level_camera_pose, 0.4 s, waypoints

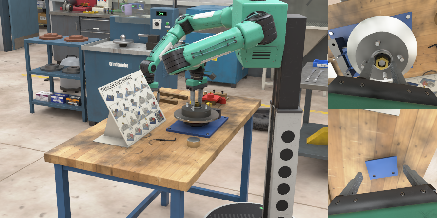R -88 769 2523, -1 100 -1, -100 -1 10, 104. L 168 674 2234, 1 100 -1, -71 0 -70, 43. Base. Camera 806, 0 30 95, 100 0 0
R478692881499600499400499510104 L542669809501600499429500430043 B500500500

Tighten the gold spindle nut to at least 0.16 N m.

L542669809500600499437500422003
